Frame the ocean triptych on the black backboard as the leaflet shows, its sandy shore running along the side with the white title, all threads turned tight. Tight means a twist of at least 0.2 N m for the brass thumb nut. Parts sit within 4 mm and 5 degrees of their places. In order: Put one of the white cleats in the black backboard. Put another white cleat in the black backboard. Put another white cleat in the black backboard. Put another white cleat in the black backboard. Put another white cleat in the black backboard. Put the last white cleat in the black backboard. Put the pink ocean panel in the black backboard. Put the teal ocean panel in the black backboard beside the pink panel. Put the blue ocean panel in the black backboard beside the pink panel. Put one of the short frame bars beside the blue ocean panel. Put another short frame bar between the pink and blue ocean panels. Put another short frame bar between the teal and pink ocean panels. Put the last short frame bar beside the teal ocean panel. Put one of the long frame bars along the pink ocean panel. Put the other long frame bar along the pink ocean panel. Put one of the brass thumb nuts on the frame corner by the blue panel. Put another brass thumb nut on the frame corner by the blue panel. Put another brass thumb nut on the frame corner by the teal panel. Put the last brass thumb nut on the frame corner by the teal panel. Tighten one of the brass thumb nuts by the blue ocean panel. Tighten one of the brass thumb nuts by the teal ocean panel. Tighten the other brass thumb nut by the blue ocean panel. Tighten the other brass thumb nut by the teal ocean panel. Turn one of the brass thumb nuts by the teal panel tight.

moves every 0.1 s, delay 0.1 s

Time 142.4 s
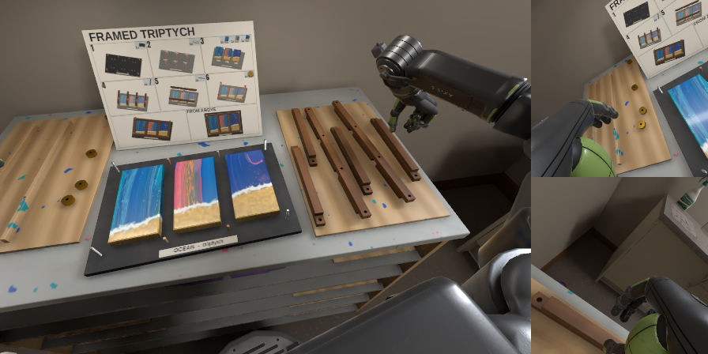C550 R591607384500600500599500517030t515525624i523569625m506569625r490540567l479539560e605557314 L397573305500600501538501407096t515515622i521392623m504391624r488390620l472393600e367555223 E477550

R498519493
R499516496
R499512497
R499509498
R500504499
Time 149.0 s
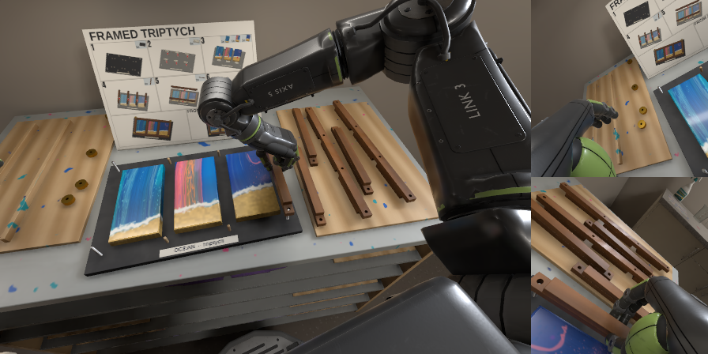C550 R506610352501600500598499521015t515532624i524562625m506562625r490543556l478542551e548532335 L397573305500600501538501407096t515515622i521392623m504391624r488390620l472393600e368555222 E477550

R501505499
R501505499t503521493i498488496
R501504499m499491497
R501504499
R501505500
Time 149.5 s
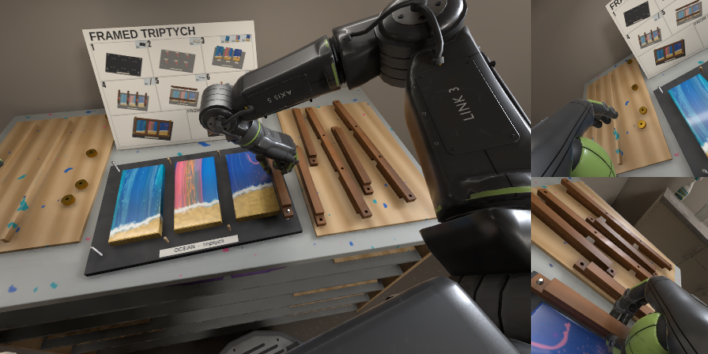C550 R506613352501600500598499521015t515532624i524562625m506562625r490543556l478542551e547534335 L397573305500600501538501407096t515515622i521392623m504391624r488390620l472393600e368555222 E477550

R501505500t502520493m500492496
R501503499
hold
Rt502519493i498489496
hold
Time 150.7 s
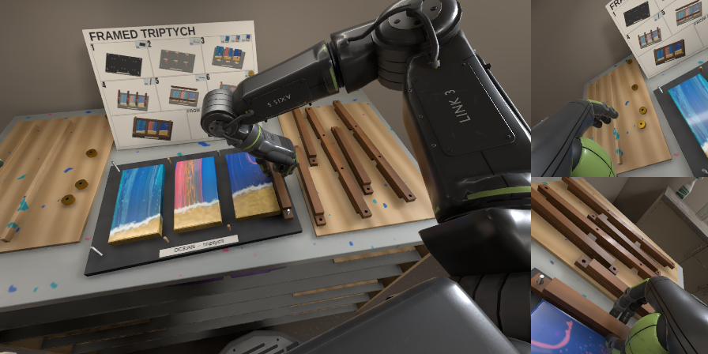C550 R506615352501600500598499521020t516531623i524565625m506565625r490543556l478542551e547535336 L397573305500600501538501407096t515515622i521392623m504391624r488390620l472393600e368555222 E477550

Rt500496501
hold
R501496500t500496501
R501490500
R504481499r500499502l500499501
R508473498i500501500m500501500r500500504l501497503
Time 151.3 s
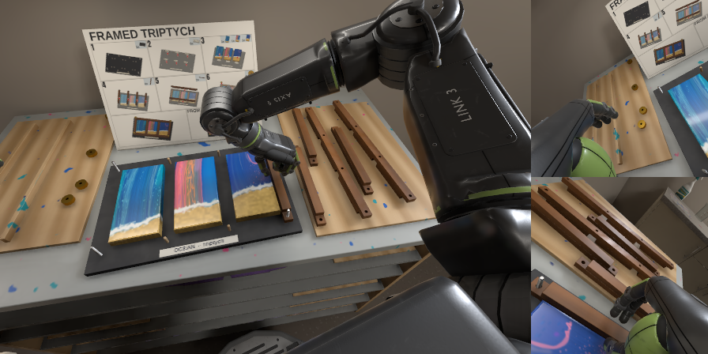C550 R506613352501600500598499521026t516526624i524567625m506567625r490543556l478542551e547534336 L397573305500600501538500407096t515515622i521392623m504391624r488390620l472393600e368555222 E477550

R520475498500501500500i500502500r500499505l501498505
R535482498500502500500t500499500m500502500r500499503l500499504
R540490497500503500500r500497504l500500502
R536497497r500498503l500500503
R525505498500502500500r500498503
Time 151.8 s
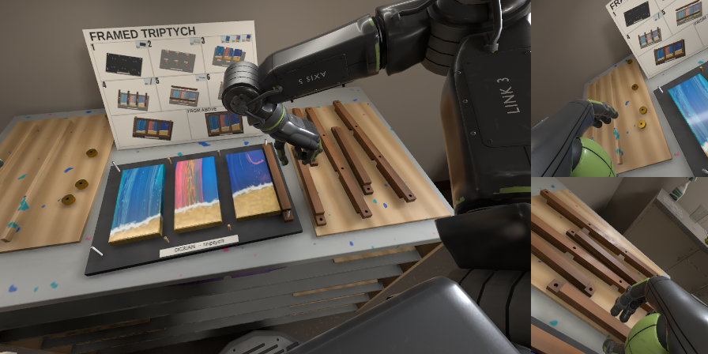C550 R518603351500600500598500519029t515525624i524569625m506569625r490541562l478539556e561529333 L398573305500600501538501407096t515515622i521392623m504391624r488390620l472393600e368555223 E477550

R514510499r500500502l500500503
R505509499r500500502
hold
R501500499l501500501
hold
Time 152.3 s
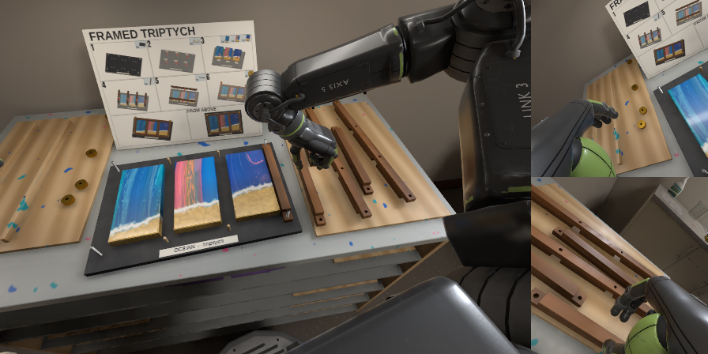C550 R525606350500600500599500517030t515525624i524569625m506569625r490540566l478539559e567531332 L397573305500600501538500407096t515515622i521392623m504391624r488390620l472393600e368555222 E477550

hold
R500506499e497500501
R500517499e494505503
R499521499
R500518499
R501513499
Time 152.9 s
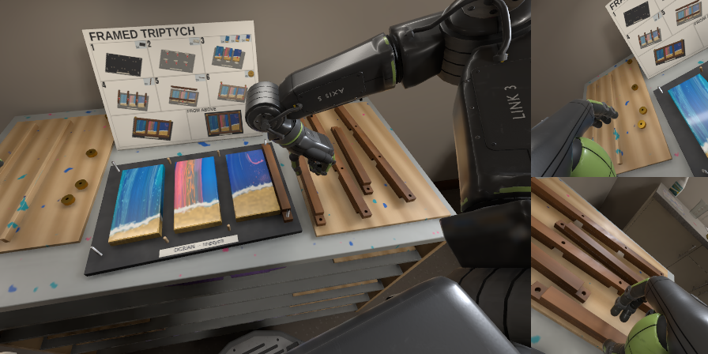C550 R525612350501600500599499517030t515525624i524569625m506569625r490540566l479539560e565533333 L397573305500600501538501407096t515515622i521392623m504391624r488390620l472393600e368555223 E477550

R501510499
R501506499
hold
hold
Rt500502500i500498500m500498500
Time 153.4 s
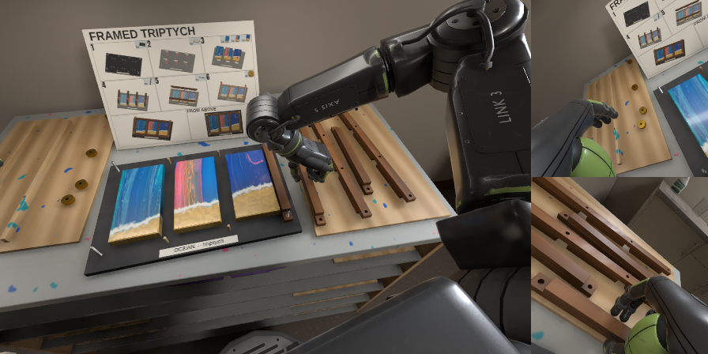C550 R525617350501600500599499517030t515525624i524569625m506569625r490540566l479539560e564535334 L397573305500600501538501407096t515515622i521392623m504391624r488390620l472393600e368555223 E477550

Rt500505500i500495500m500490500
hold
Rt500504500i500495500m500495500
Rt500504500i500495500m500502500
Rt500501500i500499500m500498500
Rt500510497i499496498m499493497r500501498l500500499
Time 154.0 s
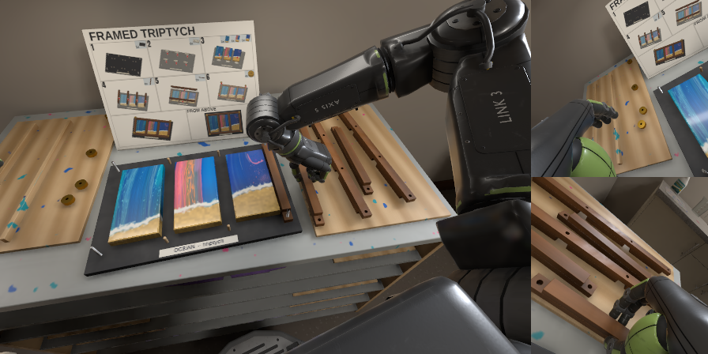C550 R525617350500600500599500517019t516529625i524563626m507562626r490540566l479539560e564535334 L397573305500600501538501407096t515515622i521392623m504391624r488390620l472393600e368555222 E477550

Rt501519494i498492497m499489496r500500497l500500497
Rt502522492i498490496m499489495
Rt502522492i499489497m500488495r500500497l501500497
Rt502522492r500500497l501501498
Rl501501498
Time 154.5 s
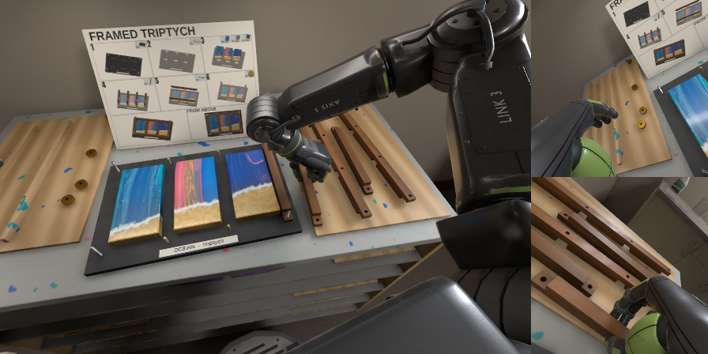C550 R525617350500600500599500517015t516532624i523562625m506561625r490540563l479539557e564535334 L397573305500600501538501407096t515515622i521392623m504391624r488390620l472393600e368555222 E477550

Rt501521492r500500497l500500498
Rt501519494i498491497m499489496l500500498
Rt501518494m499490496r500501497l500500498
R500498499t501516494i498492497l500501498
R498487499t501516495i499493497m499491496
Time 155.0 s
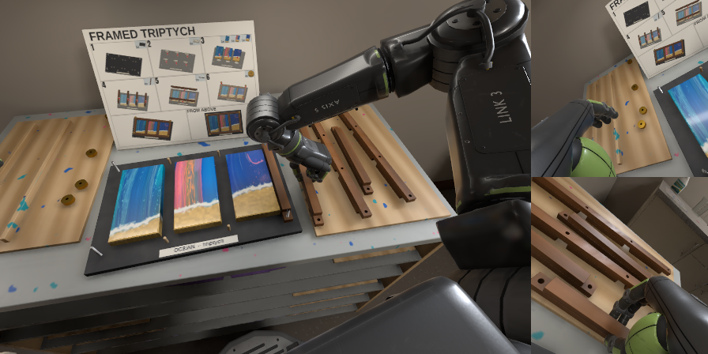C550 R525617350500600500599499517015t516531624i524561625m507561626r491540558l479540553e564535334 L397573305500600501538501407096t515515622i521392623m504391624r488390620l472393600e368555222 E477550

R494470499t500515495r499501499l500501499
R479464497500499500500t501517495m499491496r499501499l500501499
R460469494t501518494i499492498m499490496
R446481493500498500500t501519494r500501499e450489502
R440492493500498500500r500502499e439488498
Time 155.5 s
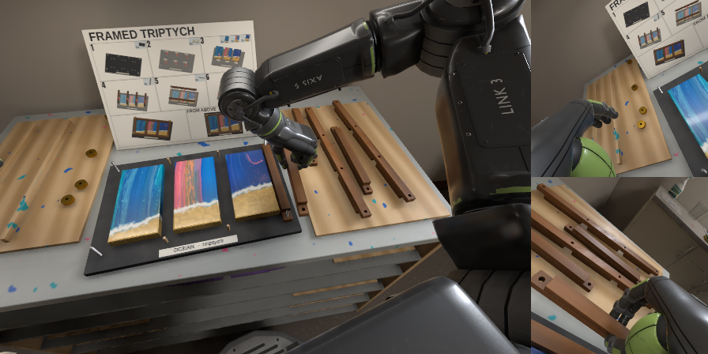C550 R512603349500600500598500518015t516531624i524561625m507560625r490542557l478542551e557529334 L397573305500600501538501407096t515515622i521392623m504391624r488390620l472393600e367555223 E477550

R437498492500498500500e436494494
R439499492500498501500t501518494e440503492
R446502492500498501500t501517495
R455506494t501516495i498493498
R471513496501499501500m499491496
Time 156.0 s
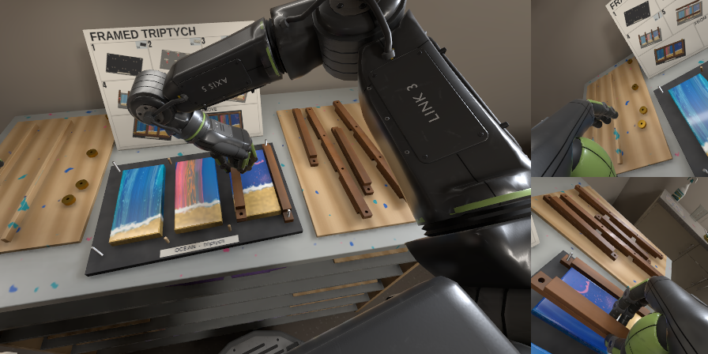C550 R480604345501600500598499521015t516531624i524561625m506560626r490543556l478542551e526529331 L398574305500600501538501407096t515515622i521392623m504391624r488390620l472393600e368555223 E477550

R487518498
R497514500t500516495
hold
hold
hold
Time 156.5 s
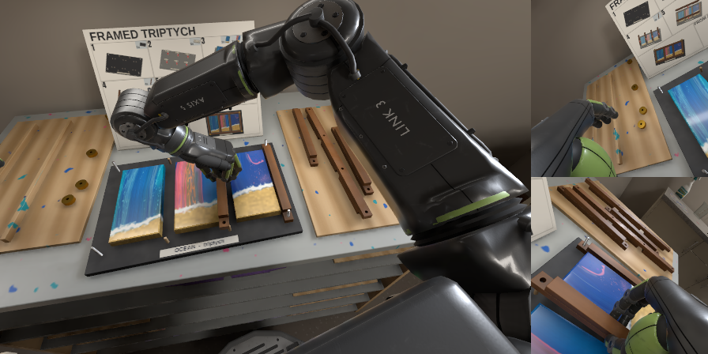C550 R474610344500600500598500522015t515531624i523561625m506560626r490543556l478542551e517534329 L398573305500600501538501407096t515515622i521392623m504391624r488390620l472393600e368555223 E477550

R501499499
R502500500500498499500
R503501502500495498500
R503502501500496498500
R502502500500498499500
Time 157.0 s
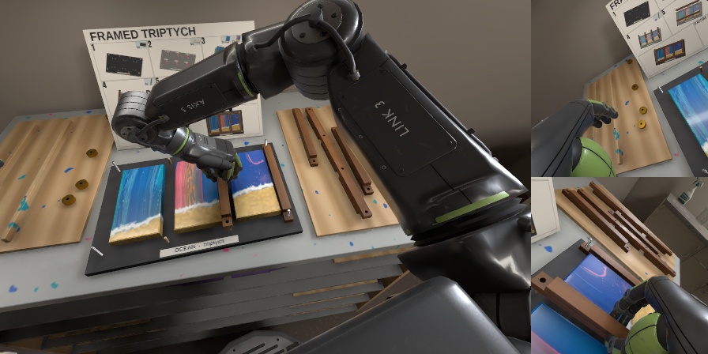C550 R475611345502600500596498526015t515531624i523561625m506560626r490543556l478542551e517534329 L398574305500600501538501407096t515515622i521392623m504391624r488390620l472393600e368555223 E477550

R501503500
R501503500
R501504499
R501505499
R501505499
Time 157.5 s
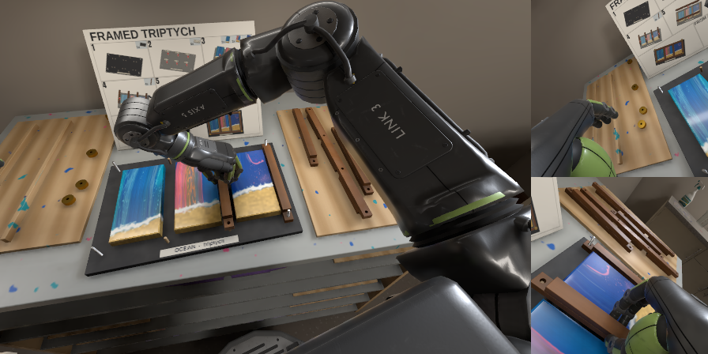C550 R474613345503600500596497527015t515531624i523561625m506560625r490543556l478542551e516536329 L398574305500600501538501407096t515515622i521392623m504391624r488390620l472393600e368555223 E477550

R502504499
R502503499
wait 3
R501499500500500500500
hold
hold
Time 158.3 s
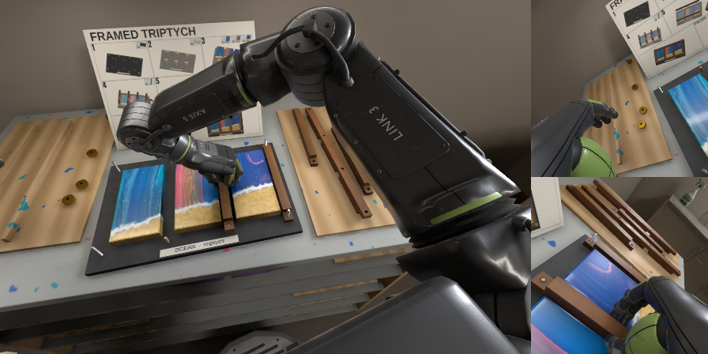C550 R474615345502600500596498527015t515531624i523561625m506560626r490543556l478542551e516537329 L398574305500600501538501407096t515515622i521392623m504391624r488390620l472393600e368555223 E477550

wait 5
Rt499512497i500495498m500493497
Rt500504499i500498499m500498499
Rt500499500i500501500m500501500
Rt500497500i499503500m500503500
Rt500495500i500505500m500505500
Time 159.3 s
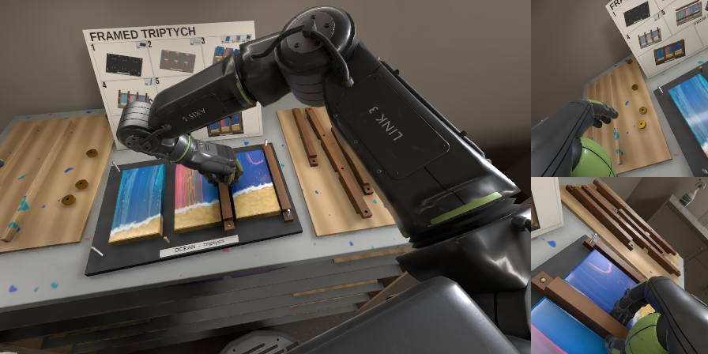C550 R474615345503600500596497527018t515530624i523563625m506562626r490543556l478542551e516537329 L398574305500600501538501407096t515515622i521392623m504391624r488390620l472393600e368555223 E477550

Rt500494500i500506500m500508499r500498504l500499501
Rt500494500i501504500m500505499r500499503l501498505
Rt500495500m500503500r500498507l500499504
R501498499r500500504l500499503
R501494499r500500504l500500502
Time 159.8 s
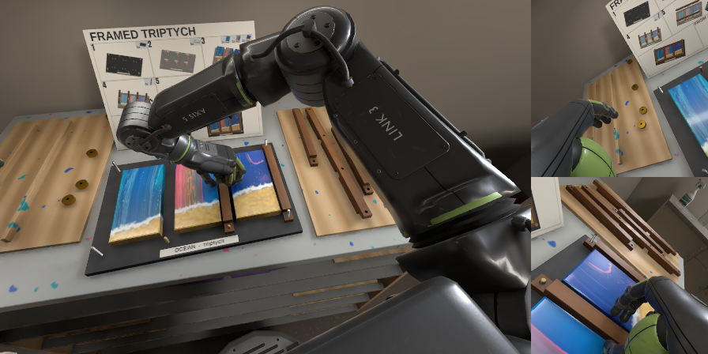C550 R474615345503600500596497527031t515523624i524568625m506569625r490541561l478540555e516537329 L398574305500600501538501407096t515515622i521392623m504391624r488390620l472393600e368555223 E477550

R502488500500501500500t500501500m500499500r500500502
R506478503500507500500t500503500r500500502l500500502
R509472507500514501500t500501500r500499503l501499503
R514476512500523501500t500505499i500497499m500497499r500499501l501499502
R518486516500530500500t500502500i500499500m500499500r500499501
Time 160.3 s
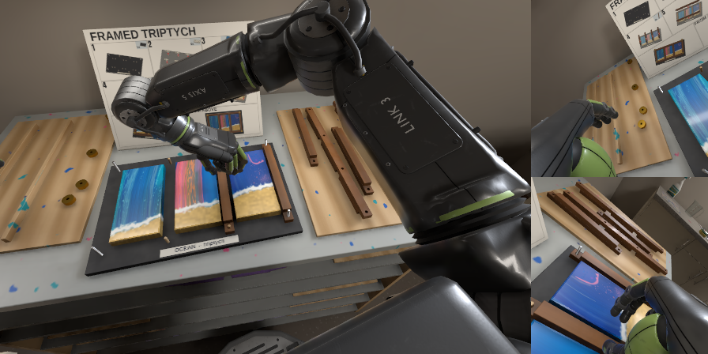C550 R477605347502600500599498512030t515524624i524568625m506568625r490541565l479539559e519533329 L398574305500600501538501407096t515515622i521392623m504391624r488390620l472393600e368555223 E477550

R519494518500533500500t500506499i499498500m500498499r500500498l500500499
R520498518500534500500t500499501i500502501m500502501r500500501l500500501
R520499517500533500500r500500501l500500501
R520499517501533501500
R520499518501533501500m500501500
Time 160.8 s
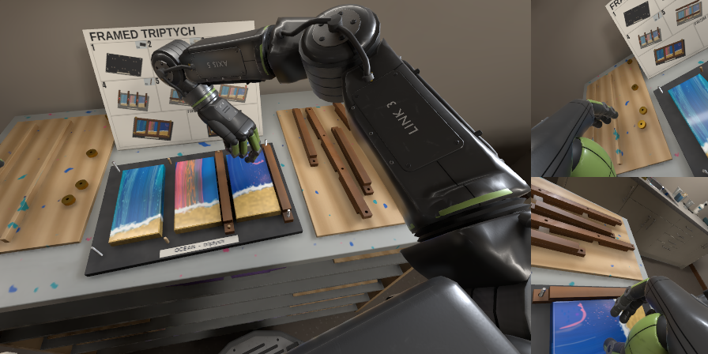C550 R487603357502600499588498452028t515526624i524568626m506568626r490540566l479539560e524537332 L398574305500600501538501407096t515515622i521392623m504391624r488390620l472393600e368555222 E477550

R520499518500533500500
R519499517500533500500
R520500517501533501500t500499500i500501500m500501500
R520499517501533501500
R520499517501533500500
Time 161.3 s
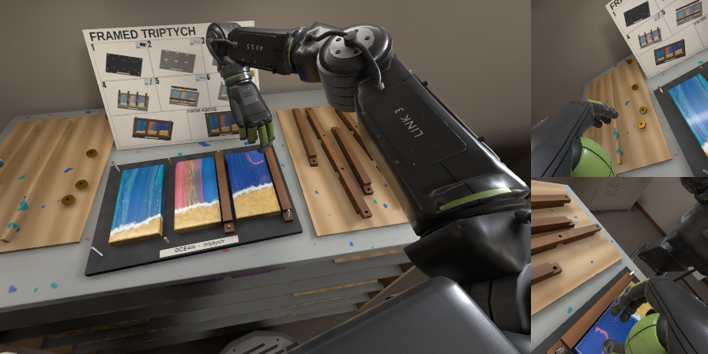C550 R497603367500600499541498409029t515525625i524569626m506569626r490540566l479539560e531543335 L398574304500600501538501407096t515515622i521392623m504391624r488390620l472393600e368555222 E477550

R520499517501533500500
R519499517500532501500
R520499517500533501500
R520499517501533500500
R520499517501533500500
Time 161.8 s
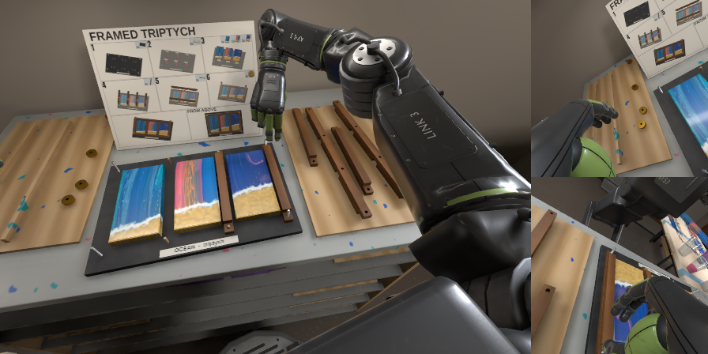C550 R507603377500600499480499402030t515524624i524569626m506570626r490540566l479539560e539548337 L398574304500600501538501407096t515515622i521392623m504391624r488390620l472393600e368555222 E477550

R520499517500533500500
R520499517500533500500e526497499
R520499517501534500500
R519499517501533500500
R519499517501533500500
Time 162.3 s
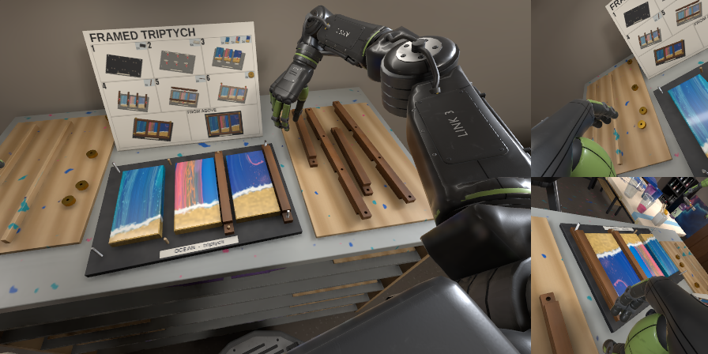C550 R518604387500600499425500433030t515524624i524569626m506570626r490540566l479539560e554547337 L398574304500600501538501407096t515515622i521392623m504391624r488390620l472393600e368555222 E477550

R519499517501533500500
R519500516501532501500
R515506512500525501500
R510511508500517500500
R505508503500509500500
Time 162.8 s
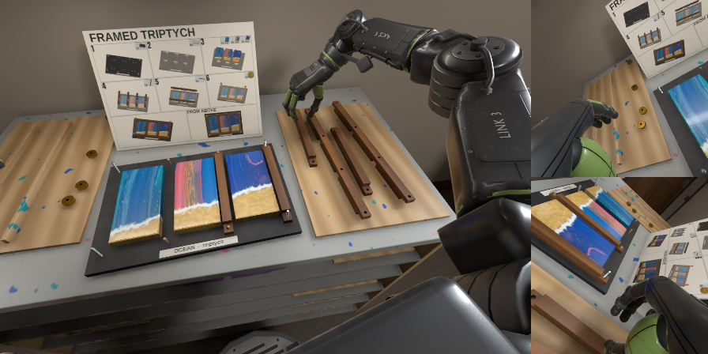C550 R526606395500600499402499482030t515524624i524569626m506570626r490540566l479539560e571546334 L397574304500600501538501407096t515515622i521392623m504391624r488390620l472393600e367555222 E477550

R501502500501503500500
R500499499
hold
R501500499
R503509498
R505518496
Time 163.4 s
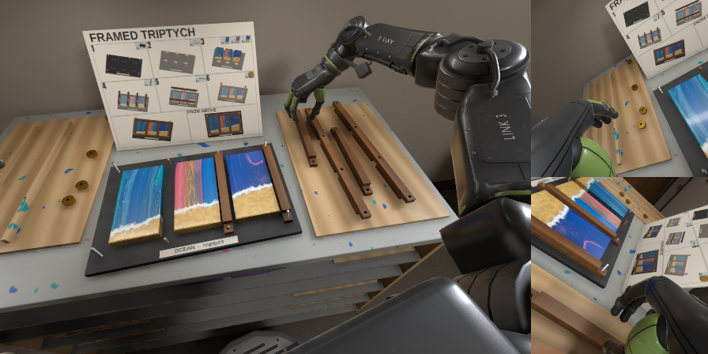C550 R527607396500600500401500487030t515524624i524569626m506570626r490540566l479539560e573547333 L397574304500600501538501407096t515515622i521392623m504391624r488390620l472393600e367555222 E477550

R505520496500499500500
R503517498
R500513499
R500509499
R500504498
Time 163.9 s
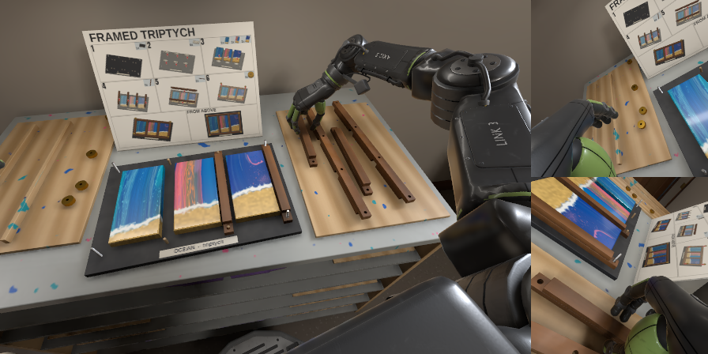C550 R529617395500600500401500486030t515524624i524569626m506570626r490540566l479539560e574552333 L397574304500600501538501407096t515515622i521392623m504391624r488390620l472393600e367555222 E477550

hold
hold
Rt500506500i500494500m500494500
R500499499
Ri500494500m500494500
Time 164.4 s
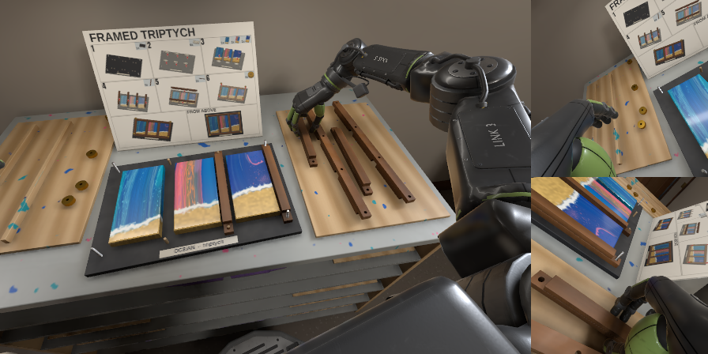C550 R529618395500600500401500486025t515527625i524567626m506567626r490540566l479539560e574552333 L397574304500600501538501407096t515515622i521392623m504391624r488390620l472393600e367555222 E477550

Rt500505500i500494500m500494500
Rt500504500
Rt500504499i499497499m500498499
Rt501513496i499494498m500495497r500500497l500501498
Rt502518494i498492497m500492496l501500497
Rt501515495m500493497r500500497l501500497
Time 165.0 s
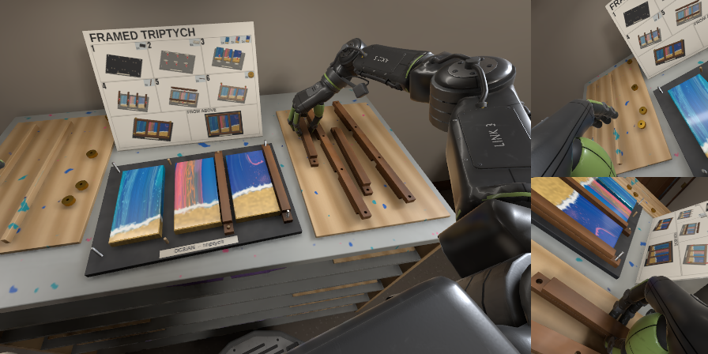C550 R529618395500600500401500486017t515531625i524562626m506562626r490540566l479539559e574552333 L397574304500600501538501407096t515515622i521392623m504391624r488390620l472393600e367555222 E477550

Rt501516495i499491497m500492497r500500497l501501497
Rr500500497l501500497
Rr500500497l500500498
Rm499492497r500500497l500500498
hold
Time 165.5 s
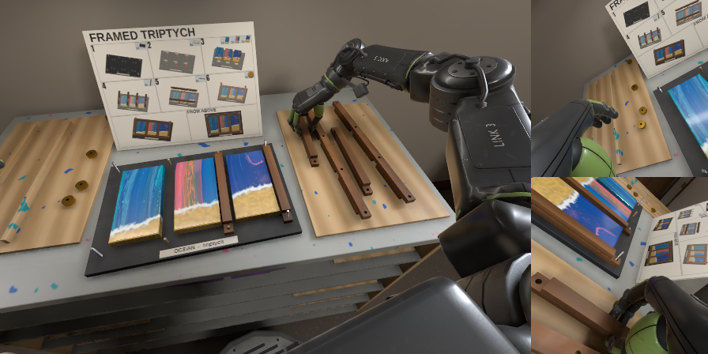C550 R529618395500600500401500486015t515531624i524561626m507562625r490540560l479539554e574552333 L397574304500600501538501407096t515515622i521392623m504391624r488390620l472393600e367555222 E477550

Rt501515495r500501497l500501498
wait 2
Rt502515496i498492498r499501499l500501499
R499498499
hold
Rm500493497r500501499l500501499
Rt502514496i499493498
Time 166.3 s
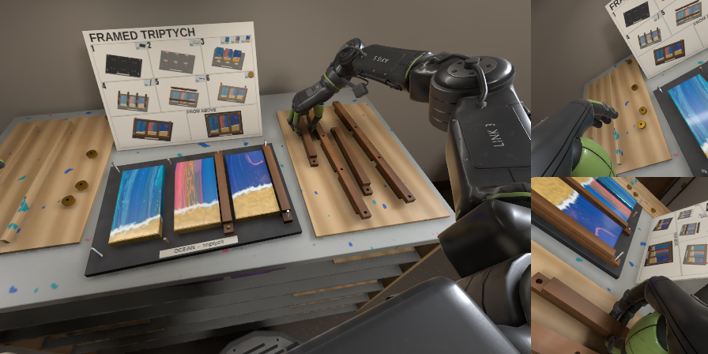C550 R529618395500600500401500486015t515531625i524561626m506561625r490542556l478542551e573552333 L397574304500600501538501407096t515515622i521392623m504391624r488390620l472393600e367555222 E477550

Rt501513496m500494498r500502499
R499489497t501512497
R497473495i499494498
R488464486t501511497m499494498
R474467473m499495498e513473492
R463477463500499500500t501511497
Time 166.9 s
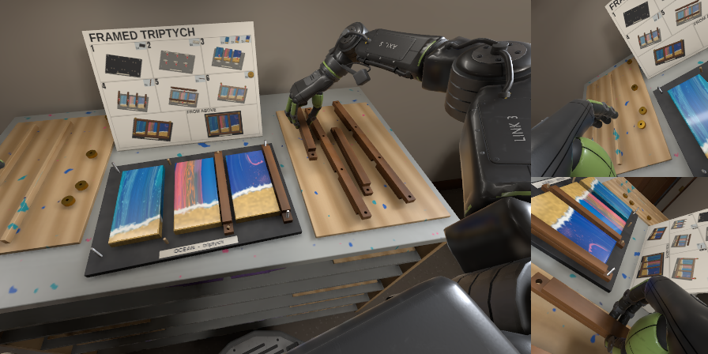C550 R524608391500600500401500486016t515531625i524561626m506561626r490543556l478542551e577547332 L397574304500600501538500407096t515515622i521392623m504391624r488390620l472393600e367555222 E477550

R457488458
R455497457499499500500
R454500457499498500500
R454499458
R453498460500499500500
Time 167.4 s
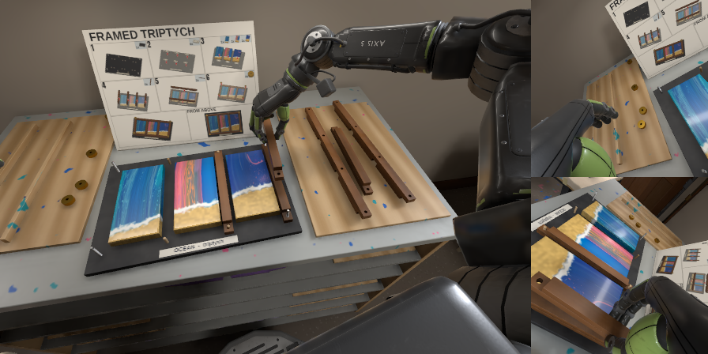C550 R500603369500600500401500484016t515531625i524561626m506561626r490543556l478542551e579537330 L397574305500600501538500407096t515515622i521392623m504391624r488390620l472393600e367555222 E477550

R451499462500498500500
R449499466
R447499469500499501500
R445499473500499501500
R444499475500498501500
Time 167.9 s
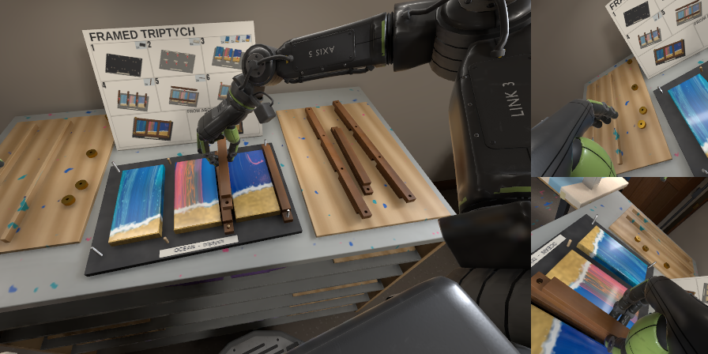C550 R472603351501600500402500481016t515531625i524561626m506561626r490543556l478542551e563530333 L397574305500600501538500407096t515515622i521392623m504391624r488390620l472393600e368555222 E477550

R444499475
R448501477501499501500
R457506481501499501500
R470511487
R485516493
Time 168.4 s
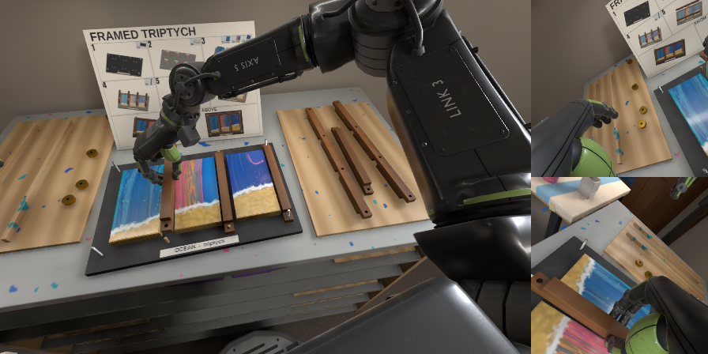C550 R444605339500600500402500478016t515531625i524561626m506561626r490543556l478542551e537529333 L398574304500600501538501407096t515515622i521392623m504391624r488390620l472393600e368555222 E477550

R497515498
R501506500
hold
R501498499500499500500
hold
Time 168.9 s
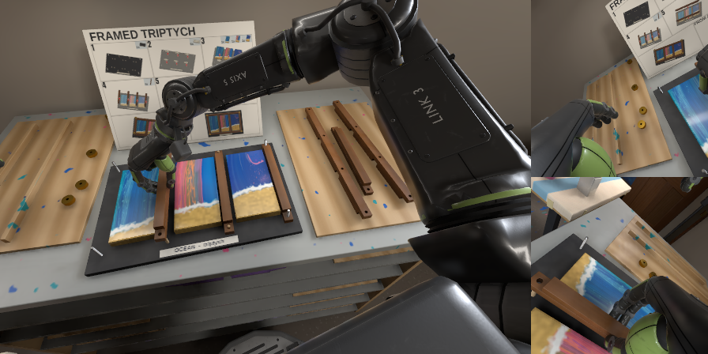C550 R441610338500600500402500479016t515531625i524561626m506561626r490543556l478542551e532532333 L398574304500600501538501407096t515515622i521392623m504391624r488390620l472393600e368555222 E477550

R501499499500500500500
R502499500500500500500
R503500500500498500500
R503501500
R502501500500499500500
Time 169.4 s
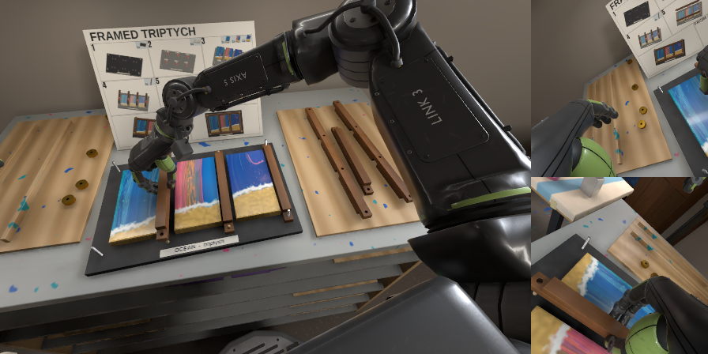C550 R442611338500600500403500476016t515531625i524561626m506561626r490543556l478542551e532533334 L398574305500600501538501407096t515515622i521392623m504391624r488390620l472393600e368555222 E477550

R502502500
R501503499
R501504499
R501504499
R502504499
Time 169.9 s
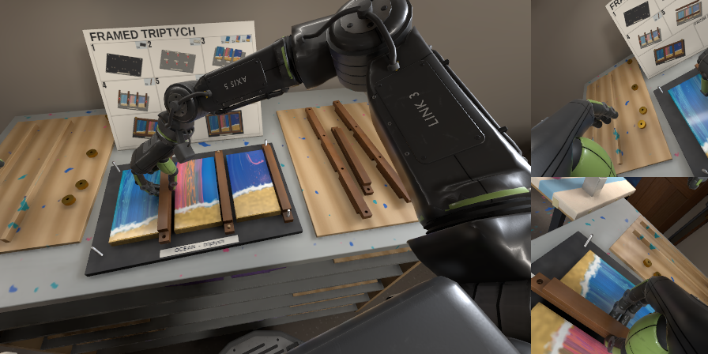C550 R442613338500600500403500476016t515531625i524561626m506561626r490543556l478542551e532534334 L398574305500600501538501407096t515515622i521392623m504391624r488390620l472393600e368555222 E477550

R502504500
R501504500
hold
hold
hold
Rt500507498i500497499m500497499
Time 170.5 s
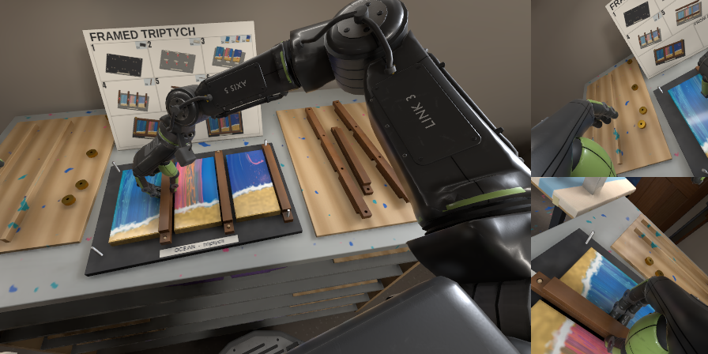C550 R442615338500600500403500476016t515530625i524561626m506561626r490543556l478542551e532536334 L398574305500600501538501407096t515515622i521392623m504391624r488390620l472393600e368555223 E477550

Rt500501500i500499500m500499500
Rt500498500i500502500m500502500
R502501499t500496500i500504500m500504500
Rt500494500i500508500m500508500r500499501l500499501
Rt500494500i500508500m500508500r500499502l501497503
Rt500494500i500507500m500507500r500498506l501497506
Rr500499504l500499504
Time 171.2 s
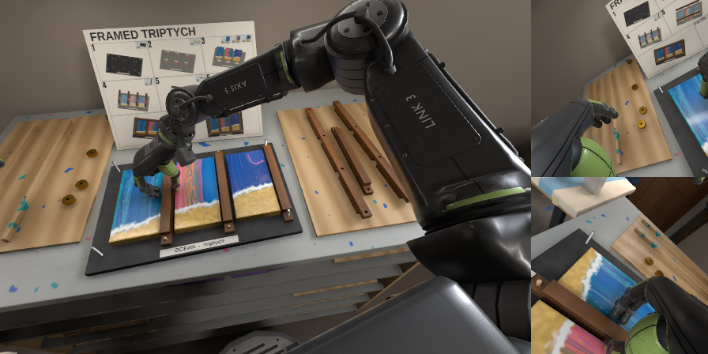C550 R442615338500600500403500476027t515526625i524567625m506567625r490542557l478541552e532536334 L398574305500600501538501407096t515515622i521392623m504391624r488390620l472393600e368555223 E477550

R502498499r500498506l500500502
R502493499r500499505l500500502
R503484500t500501500i500499500m500499500
R509473502t500503500i500498500m500498500
R521470505m500497500r500500501l501500502
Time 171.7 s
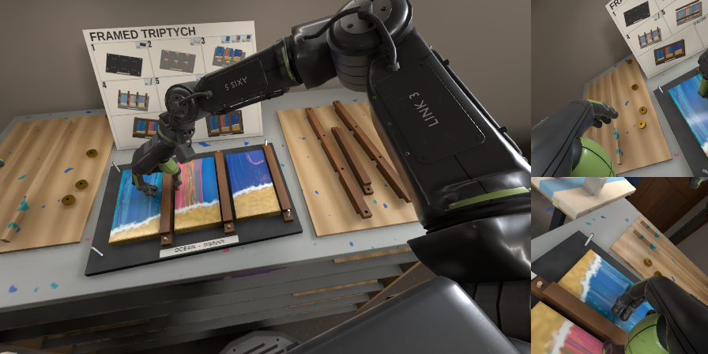C550 R442612338500600500403500476034t515522624i524571625m506571625r490540565l478539557e533534334 L398574305500600501538500407096t515515622i521392623m504391624r488390620l472393600e368555222 E477550

R539479511500501500500i500498500
R553490516i500499500
R559496517l500500501
R560499517500501500500
R558499517
